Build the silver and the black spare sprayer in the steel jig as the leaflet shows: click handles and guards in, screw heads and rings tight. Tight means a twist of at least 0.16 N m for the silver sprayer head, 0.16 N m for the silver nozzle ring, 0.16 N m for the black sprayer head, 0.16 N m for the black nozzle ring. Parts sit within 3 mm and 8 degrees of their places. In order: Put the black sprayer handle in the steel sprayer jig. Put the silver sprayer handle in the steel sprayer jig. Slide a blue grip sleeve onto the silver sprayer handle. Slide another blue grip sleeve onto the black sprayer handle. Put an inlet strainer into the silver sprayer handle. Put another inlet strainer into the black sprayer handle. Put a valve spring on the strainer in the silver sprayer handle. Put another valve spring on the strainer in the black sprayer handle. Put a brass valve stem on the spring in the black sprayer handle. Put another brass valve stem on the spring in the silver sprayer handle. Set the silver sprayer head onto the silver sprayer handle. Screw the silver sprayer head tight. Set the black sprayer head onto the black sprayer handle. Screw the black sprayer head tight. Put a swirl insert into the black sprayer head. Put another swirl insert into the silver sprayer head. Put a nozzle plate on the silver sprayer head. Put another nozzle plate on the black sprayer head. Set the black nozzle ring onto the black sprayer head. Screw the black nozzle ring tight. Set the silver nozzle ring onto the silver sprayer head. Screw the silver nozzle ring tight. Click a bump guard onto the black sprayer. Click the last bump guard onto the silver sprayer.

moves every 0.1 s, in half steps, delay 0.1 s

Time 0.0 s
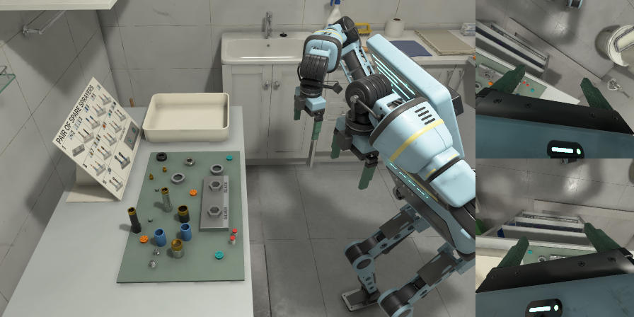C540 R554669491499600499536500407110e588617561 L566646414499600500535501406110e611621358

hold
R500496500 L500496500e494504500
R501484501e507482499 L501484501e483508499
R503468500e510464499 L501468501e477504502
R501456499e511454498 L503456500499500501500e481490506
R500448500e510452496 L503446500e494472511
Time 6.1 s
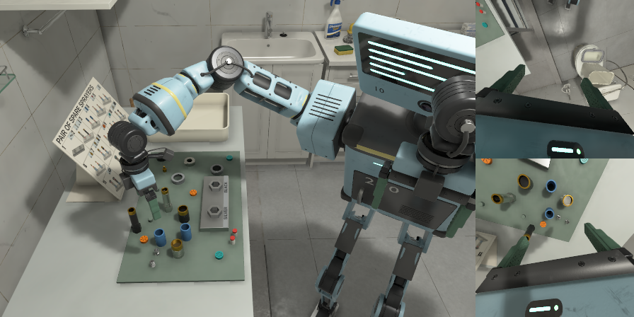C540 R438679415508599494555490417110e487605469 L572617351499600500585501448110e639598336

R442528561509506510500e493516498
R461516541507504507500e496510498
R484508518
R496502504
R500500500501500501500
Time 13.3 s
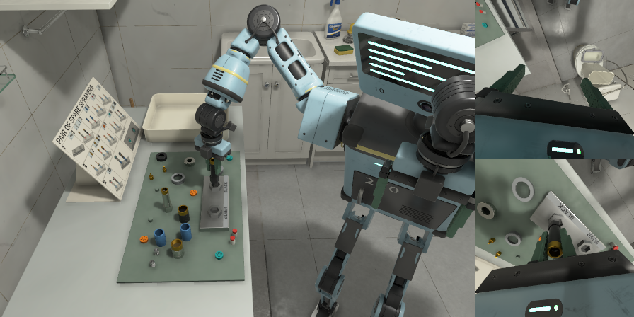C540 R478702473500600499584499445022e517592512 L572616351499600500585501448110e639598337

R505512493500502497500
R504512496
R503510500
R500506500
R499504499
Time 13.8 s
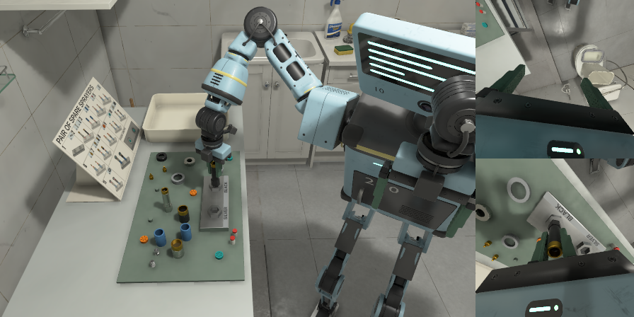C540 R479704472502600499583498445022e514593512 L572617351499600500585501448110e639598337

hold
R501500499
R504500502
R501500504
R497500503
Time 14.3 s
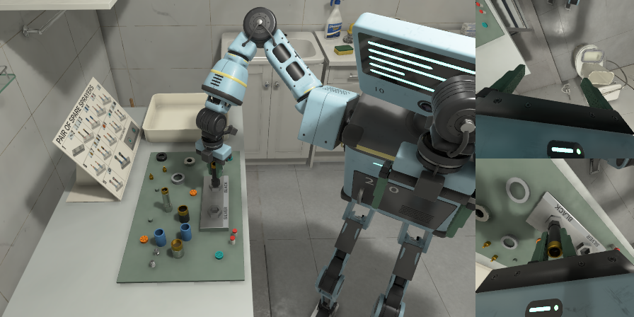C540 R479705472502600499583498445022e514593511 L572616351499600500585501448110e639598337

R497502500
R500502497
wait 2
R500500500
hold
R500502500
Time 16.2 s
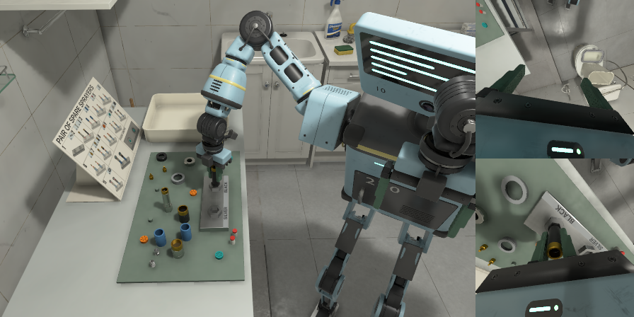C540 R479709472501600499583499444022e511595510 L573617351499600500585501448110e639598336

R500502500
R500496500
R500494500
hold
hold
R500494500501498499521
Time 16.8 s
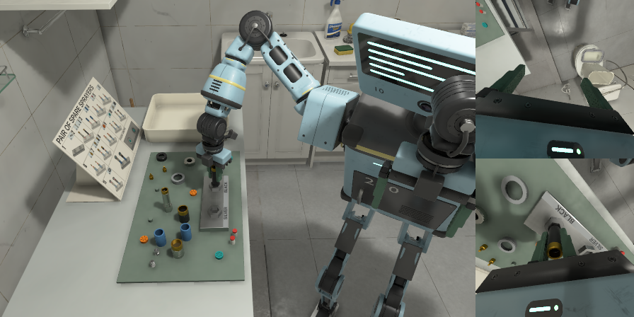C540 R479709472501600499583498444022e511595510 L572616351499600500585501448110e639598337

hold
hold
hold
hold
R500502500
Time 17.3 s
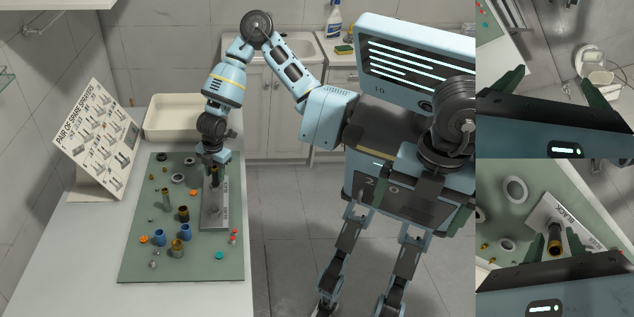C540 R479708472501600499583499445043e512595511 L572616351499600500585501448110e639598337

hold
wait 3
R499492499500502500500
R494482497
R488474492499504501500
R477468486500508500500
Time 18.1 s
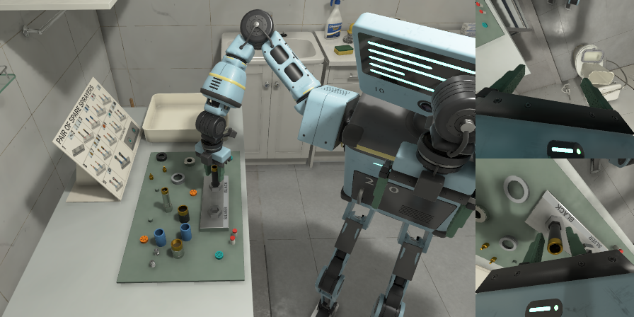C540 R478707472501600499583498444043e512594511 L572616351499600500585501448110e639598337

R454462474500512500500
R435458462500514500500
R423462454500516500500
R418470453500516500500
R417480451500516500500e450530467
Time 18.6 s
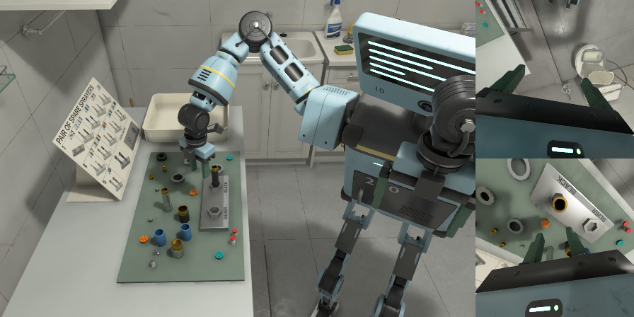C540 R465696464501600499576499435043e509596509 L572616351499600500585501448110e639598337

R416486453499516501500e449534462
R425498457499514501500
R436508463500512500500
R454514474501508501500
R471518486500506503500
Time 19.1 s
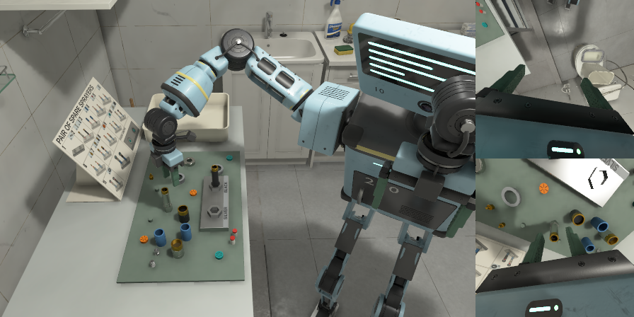C540 R444694453502600499567498425043e495607500 L572616351499600500585501448110e639598337

R485518492
R493514495500502500500
R499510499500502500500
hold
hold
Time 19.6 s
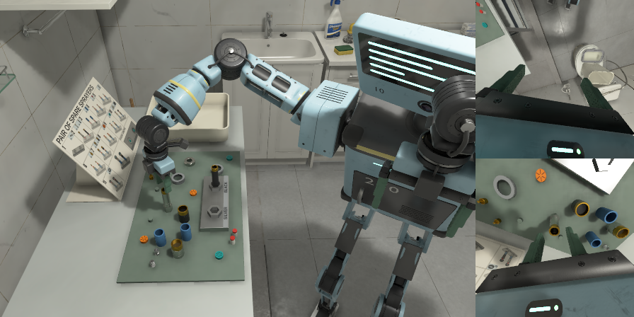C540 R440698450501600499564499423043e492611498 L572616351499600500585501448110e639598337

R500498500
hold
hold
R499512501500498500500
R500524503
R500540503
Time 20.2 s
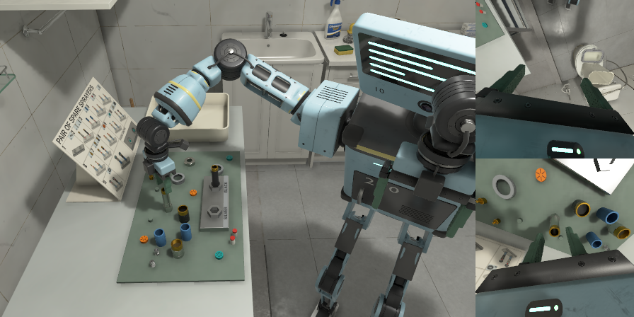C540 R440699451501600499564499423043e491612498 L572616351499600500585501448110e639598337

R501548501
R500550500
R500546500
R500534500e492514494
R500522500
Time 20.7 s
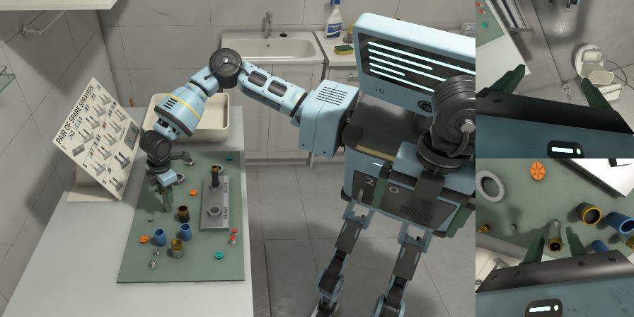C540 R440712451501600499564498424043e489619498 L572616351499600500585501448110e639598337

R500510500
R500504500
hold
R500498500500500500468
hold
R500500500
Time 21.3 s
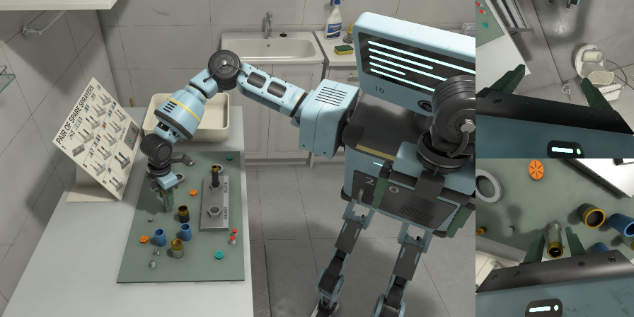C540 R440713451501600499564498424042e488620497 L572617351499600500585501448110e639598336

hold
hold
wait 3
R500484500500502500500
R504464499500508500500
R516438496500514500500
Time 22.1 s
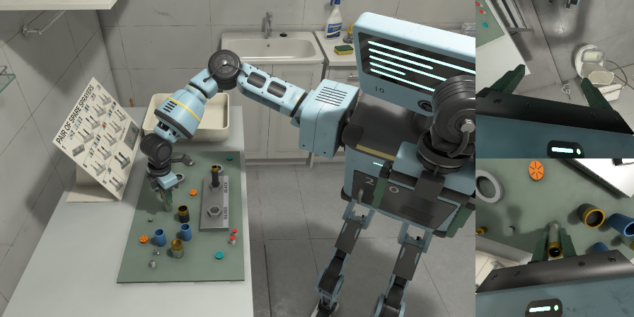C540 R440712451501600499564498423022e488619497 L572617351499600500585501448110e639598336

R527426494500516500500
R531434493500516500500
R534456493500512500500
R530474494501508499500
R527482494500508500500
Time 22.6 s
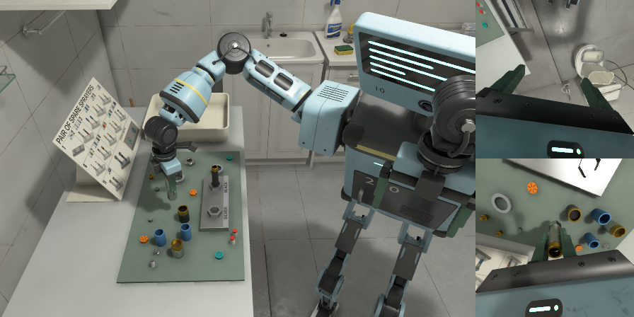C540 R447697450501600499554499416022e494606498 L572616351499600500585501448110e639598337

R530484494500508500500e517472498
R536484494500508500500e519470497
R543486490500510500500e520472498
R549492488499510499500e520472498
R563498489499514499500
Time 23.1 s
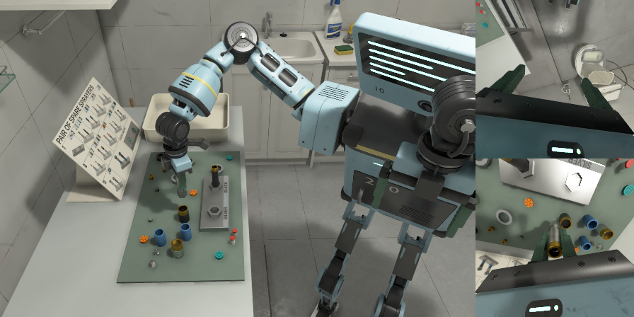C540 R456693448501600499547499412022e499599498 L572617351499600500585501448110e639598337

R574504486500516500500
R580516484500518500500
R576528485500518500500
R556532490500514500500
R534530493501510499500
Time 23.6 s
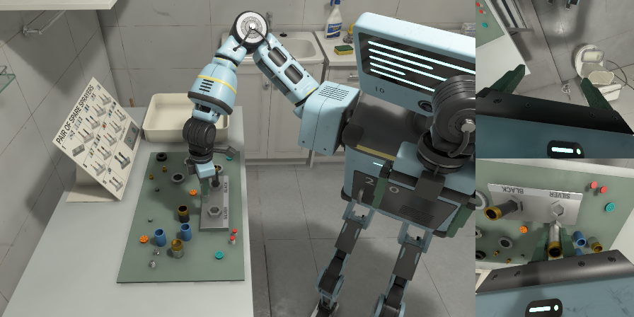C540 R475696444501600499533499406022e504591495 L572616351499600500585501448110e639598337

R517524495500506497500
R507518499499504499500
R503510500
hold
hold
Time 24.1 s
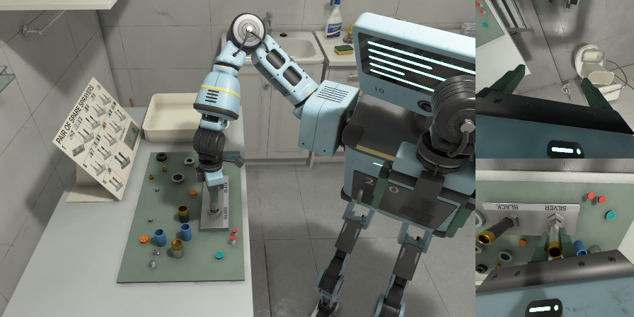C540 R480702443502600499527499404022e503591491 L572617351499600500585501448110e639598337

hold
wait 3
R500508500500498503500
R501516499500494503500e493502487
R501516499e492502488
R500508500e495502494
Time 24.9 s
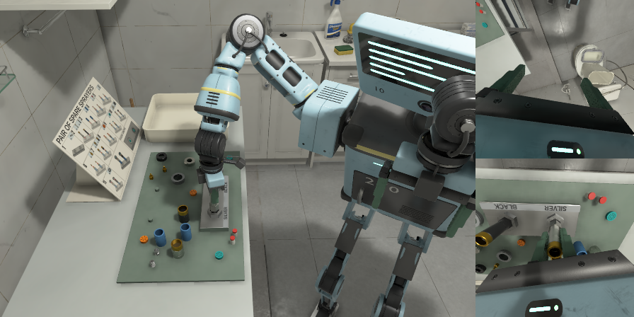C540 R480703443501600499529499404022e502591490 L572617351499600500585501448110e639598337

R497504500e497502500
R497502500e497504500
R500500500e500500497
R503500500
hold
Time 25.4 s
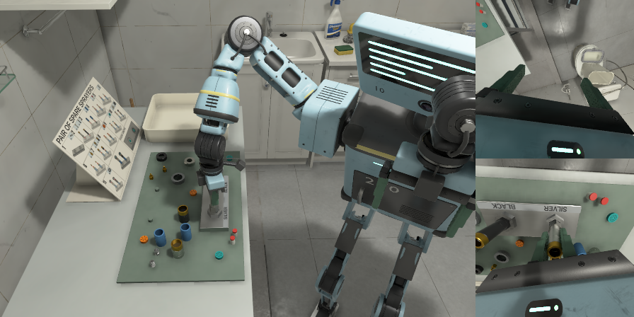C540 R480705443501600499530499404022e501591489 L572616351499600500585501448110e639598337

R500500503
R500502503
R499502499
hold
hold
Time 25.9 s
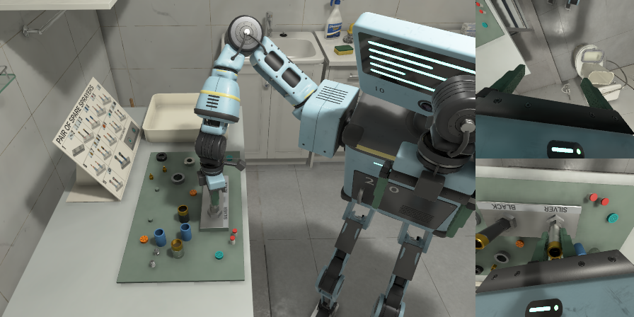C540 R480705443501600499530499405022e501591489 L572616351499600500585501448110e639598337

R499512501
R499522501
R499532501
R499544501
R499538501
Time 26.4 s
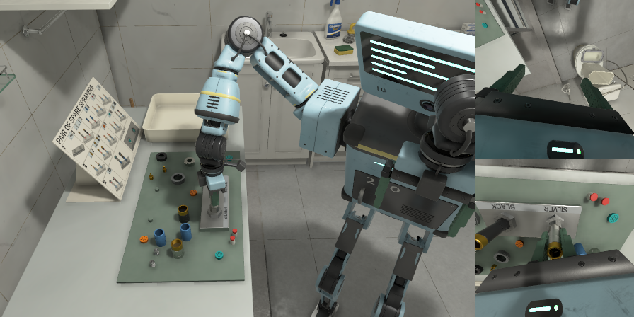C540 R481706443500600499530499405022e500592488 L573616351499600500585501448110e639598336

R500524500
hold
hold
hold
hold
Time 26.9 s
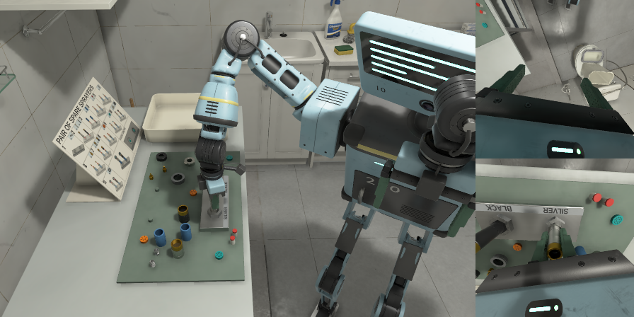C540 R480709443501600498530498404022e498594488 L573616351499600500585501448110e639598336

R500518500
R500510500
R500502500
R500496500
hold
hold
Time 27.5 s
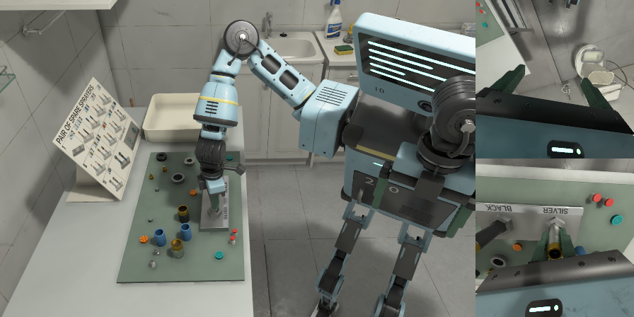C540 R480709443501600498530498404022e499594488 L572617351499600500585501448110e639598336

hold
R500496500501500499522
hold
hold
hold
hold
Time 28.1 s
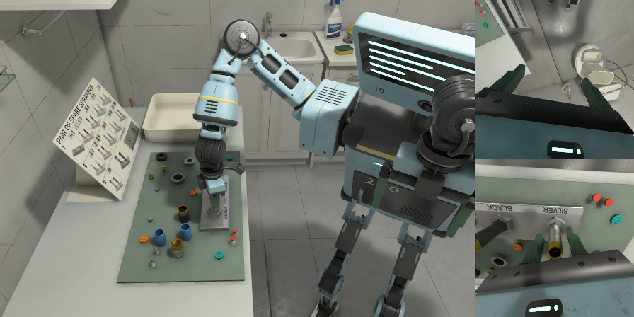C540 R480708443501600499529498404044e499594488 L572616351499600500585501448110e639598337

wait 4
R501500501
hold
hold
hold
R500488500500498500500
R500476500500496500500
R500468500499496501500
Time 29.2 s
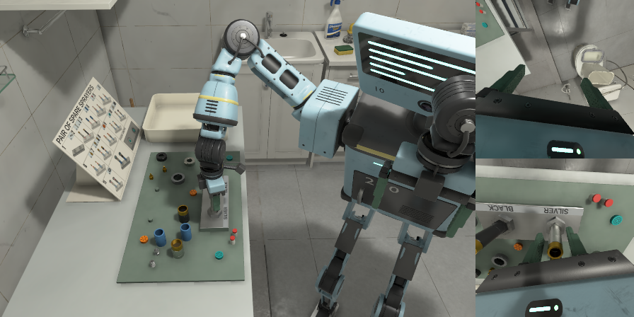C540 R480708443501600499530499405044e499593489 L572617351499600500585501448110e639598337

R500462500500496500500
R496452496500496500500
R491446490500494500508
R488458487500494500500
R485474484500496500500
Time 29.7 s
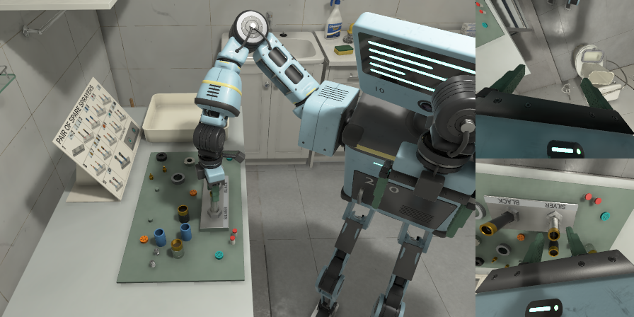C540 R479696442501600499534498406049e505589494 L572616351499600500585501448110e639598337

R478486479500496500500
R473492473501494499500
R461504460500494500500
R450516451500492500500
R451526453500492500500
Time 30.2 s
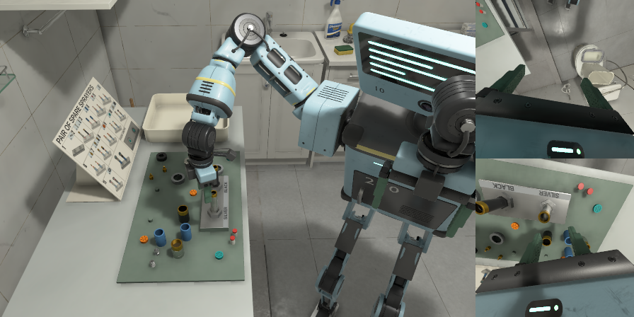C540 R473692435501600499539499408052e501592491 L572616351499600500585501448110e639598337

R458532460500492500500
R462542464499492501500
R466550466499492501500
R476546476500494500500
R485536487500494500500
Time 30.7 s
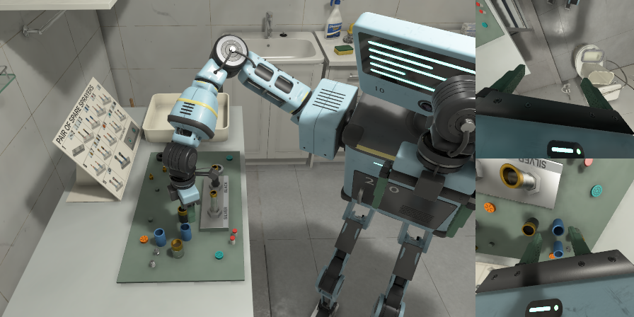C540 R461702424501600499546499411052e490604481 L572616351499600500585501448110e639598337

R493526493
R497520497499498501500
R499512499
hold
hold
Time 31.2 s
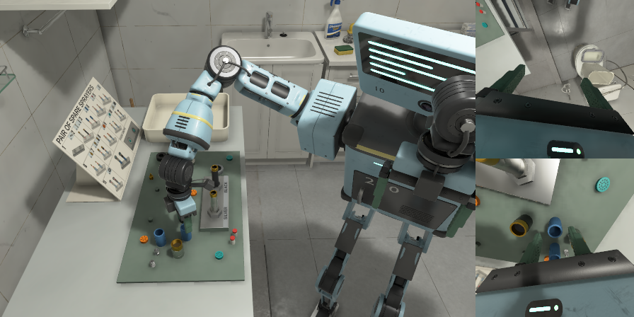C540 R459709422501600499549499413052e487608478 L572616351499600500585501448110e639598337

hold
hold
R500510500500498500500
R500522500e495506488
R500534500
R500538500
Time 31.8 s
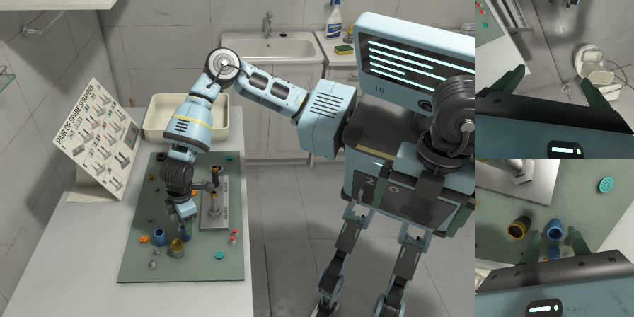C540 R459712422501600499549498413052e486609477 L572616351499600500585501448110e639598337

R500532500
R500520500
hold
hold
R500500500
